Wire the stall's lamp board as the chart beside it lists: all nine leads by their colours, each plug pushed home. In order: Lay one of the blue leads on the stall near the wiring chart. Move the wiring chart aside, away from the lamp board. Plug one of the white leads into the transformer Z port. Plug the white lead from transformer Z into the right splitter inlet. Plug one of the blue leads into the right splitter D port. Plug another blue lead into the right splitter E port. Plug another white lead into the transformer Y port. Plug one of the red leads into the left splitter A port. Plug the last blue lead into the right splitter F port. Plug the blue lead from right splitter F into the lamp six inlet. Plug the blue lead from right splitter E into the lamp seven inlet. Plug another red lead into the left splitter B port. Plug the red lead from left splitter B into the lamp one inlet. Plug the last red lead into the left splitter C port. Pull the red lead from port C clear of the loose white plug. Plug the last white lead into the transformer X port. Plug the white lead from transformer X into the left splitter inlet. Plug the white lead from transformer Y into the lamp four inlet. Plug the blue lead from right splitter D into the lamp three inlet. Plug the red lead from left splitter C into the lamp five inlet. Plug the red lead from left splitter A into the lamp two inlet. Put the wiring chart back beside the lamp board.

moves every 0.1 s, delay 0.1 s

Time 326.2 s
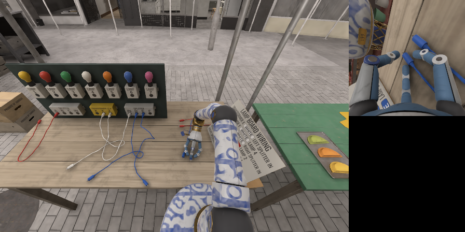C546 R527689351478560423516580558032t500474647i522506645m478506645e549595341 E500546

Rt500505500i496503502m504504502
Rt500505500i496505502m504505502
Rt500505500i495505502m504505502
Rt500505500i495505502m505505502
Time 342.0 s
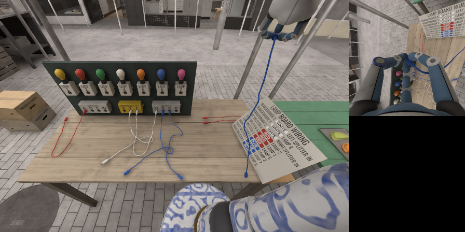C546 R574527360536571561465571439012t500489645i513505646m485507646e572539266 E500546

R499506501
R497507502
R489516505
R481525508
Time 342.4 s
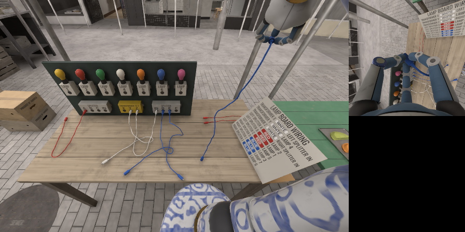C546 R572531362536571561465571439012t500489645i513505646m485507646e574539266 E500546

R477531510i495499498
R476531510
R476531511
R476532511
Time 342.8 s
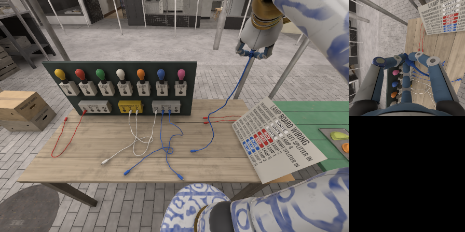C546 R562544366536570561465571439012t500489645i513505646m485507646e574540265 E500546

R475536511e502502507
R473540512
R473543513
R472543512
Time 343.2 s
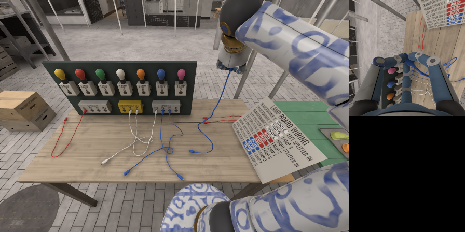C546 R551561371536570561465571439012t500489645i513505646m485507646e573539268 E500546

R472543512
R475540511
R484526507
R494509502
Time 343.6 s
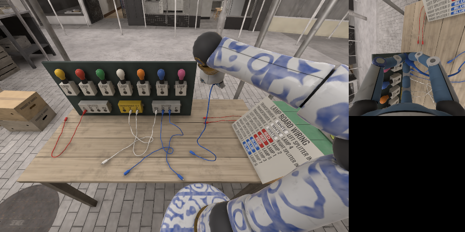C546 R542576375536570561465571439012t500489645i513505646m485507646e568537271 E500546

hold
hold
hold
Rm506499498
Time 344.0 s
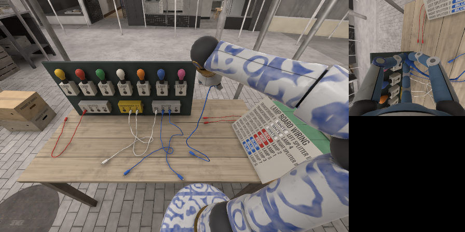C546 R541576375535571561465571439012t500489645i513505646m485507646e568538271 E500546

R500500501
R500501502
R501504505499500499500
R502506508499500498500e497500508
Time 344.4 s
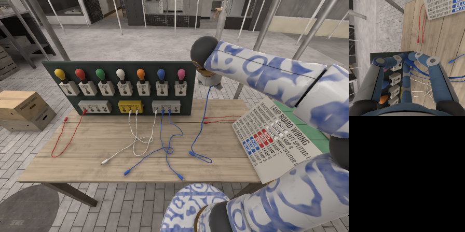C546 R542577376536571561465571438012t500489645i513505646m485507646e567537272 E500546

R502509512499499497500m507498497e499502513
R502513515499499496500e499503517
R502516518499499495500e498504521
R499520520498499495500e497505525
